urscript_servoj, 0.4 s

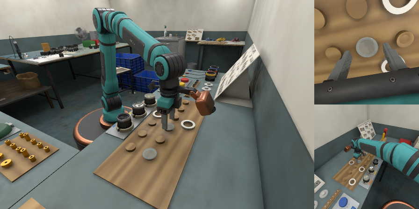R joints 45 12 97 0 70 -26, 558 -503 39, 0 0 -100, 32 95 0, 64. Camera 586 -986 391, -13 86 -49, 99 14 -2
servoj([0.7921, 0.2158, 1.6944, 0.0015, 1.2266, -0.4622])
rq_move(106)

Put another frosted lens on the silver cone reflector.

servoj([0.7917, 0.2231, 1.7128, 0.0015, 1.2012, -0.4619])
